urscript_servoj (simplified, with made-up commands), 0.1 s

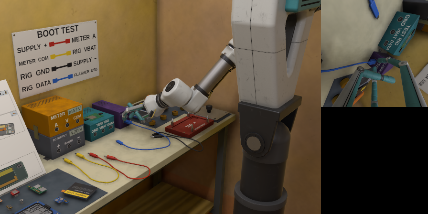R joints 63 50 -119 86 -22 -40 127, 688 -293 42, 81 -1 -58, 58 -2 81, 46, tips 0 53 154, 15 9 199, -16 8 199. Torso joints 495. Base. Camera -296 766 646, 57 -74 -36, -79 -62 1
servoj([1.0951, 0.8682, -2.0764, 1.4928, -0.3831, -0.6970, 2.2175])
rq_move(187)
set_thumb([0.000, 0.053, 0.154])
set_index([0.015, 0.009, 0.199])
set_middle([-0.016, 0.008, 0.199])
set_torso([0.495])
set_base([0.000, 0.000, 0.0000])

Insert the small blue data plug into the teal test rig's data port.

servoj([1.1277, 0.8870, -2.1155, 1.6471, -0.3404, -0.8213, 2.1707])
rq_move(188)
set_index([0.016, 0.008, 0.200])
set_middle([-0.015, 0.009, 0.199])
